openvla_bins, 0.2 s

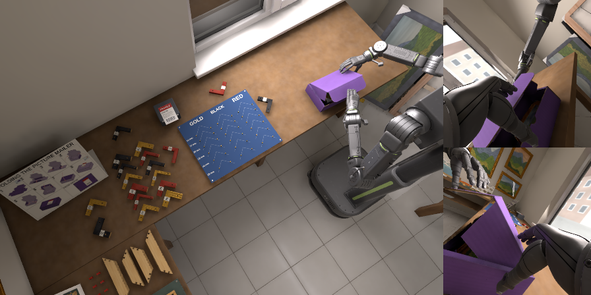R 735 -434 1819, -36 59 72, -90 -1 -44, 81, tips 12 -10 103, 17 89 104, 4 90 105, -10 90 102, -24 88 86. L 702 -254 1699, 10 -21 97, -23 95 23, 81, tips 13 11 103, 18 -87 105, 3 -90 105, -10 -90 102, -23 -88 85. Base. Camera 2444, -1 -32 -95

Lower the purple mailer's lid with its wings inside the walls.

129 128 128 128 128 128 254 128 128 128 129 129 128 128 128 128 128 128 128 128 128 128 141 126 136 124 126 115 255 128 128 128 128 128 128 128 128 128 128 128 128 128 128 128 128 128 128
